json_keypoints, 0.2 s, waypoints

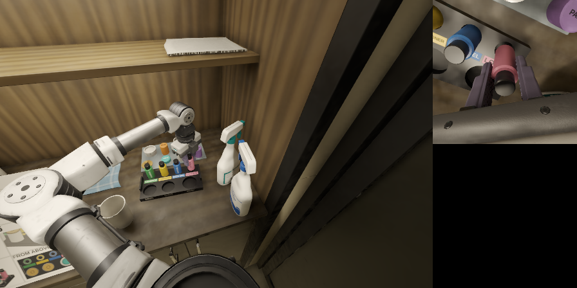R 711 25 156, 1 -1 -100, 69 -73 1, 29. Base. Camera 253 -13 648, 74 -12 -67, -16 -99 0
{"arm": {"points": [710.3, 26.2, 276.4, 694.5, 43.3, 156.1, 728.3, 7.7, 156.6]}, "base": [0.0, 0.0, 0.000]}

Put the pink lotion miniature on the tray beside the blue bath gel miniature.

{"arm": {"points": [711.1, 27.1, 271.5, 696.7, 42.7, 151.3, 727.6, 10.1, 151.7]}}
